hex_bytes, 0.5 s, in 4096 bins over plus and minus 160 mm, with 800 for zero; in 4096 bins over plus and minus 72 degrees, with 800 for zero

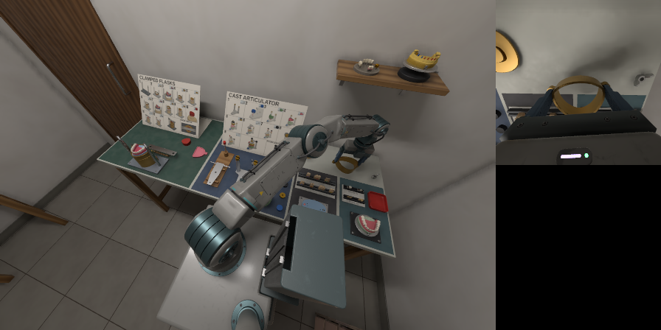R 498 653 506, 0 100 0, 97 0 -22, 96. Base. Head -74 54. Camera 733, 0 80 59, 100 0 0

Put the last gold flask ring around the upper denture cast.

4FA4CA53680380680F38B800800800800800
